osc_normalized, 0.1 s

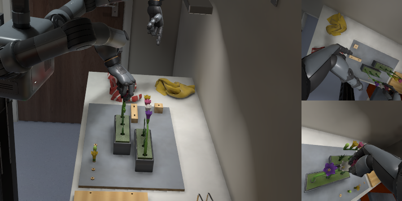R 449 70 240, 0 2 -100, 90 -45 0, 1, tips 17 38 124, 24 55 124, 6 56 125, -14 43 56. L 488 424 388, -11 -85 -52, -26 -48 84, 70, tips 17 12 122, 29 -105 124, 6 -44 75, -13 -41 66. Base. Camera 752 -1475 1092, -11 87 -48, 98 18 9

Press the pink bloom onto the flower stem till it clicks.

[-0.002, -0.001, -0.012, 0.000, 0.000, 0.000, 1.00, 0.000, 0.000, 0.000, 0.000, 0.000, 0.000, 0.000, 0.000, 0.000, 0.000, 0.000, 0.000, 0.000, 0.000, 0.000, 0.000, 0.000, 0.000, -0.47, 0.000, 0.000, 0.000, 0.000, 0.000, 0.000, 0.000, 0.000, 0.000, 0.000, 0.000, 0.000, 0.000, 0.000, 0.000]
